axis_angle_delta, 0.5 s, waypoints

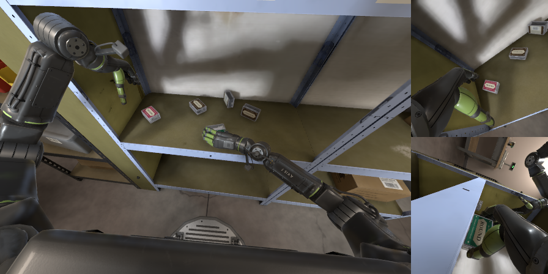R 521 -8 28, 88 34 -33, -34 94 7, 83, tips 14 -3 124, 21 95 125, 4 96 125, -13 97 122, -28 92 108. L 520 309 240, 0 0 -100, -100 0 0, 96, tips 15 12 123, 21 -106 124, 4 -106 125, -13 -107 122, -28 -104 102. Camera 97 7 542, 61 5 -79, 8 -100 0

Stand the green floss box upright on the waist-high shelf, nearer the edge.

right position: 0.0 0.1 0.0; rotation: -1.00 -0.04 0.03 0.8; gripper: 9.6; thumb: 0.1 -1.1 -0.1; index: 0.0 1.1 -0.1; middle: 0.0 1.0 0.0; ring: 0.0 1.0 0.0; little: 0.0 0.8 -0.4
left position: 0.0 0.0 0.0
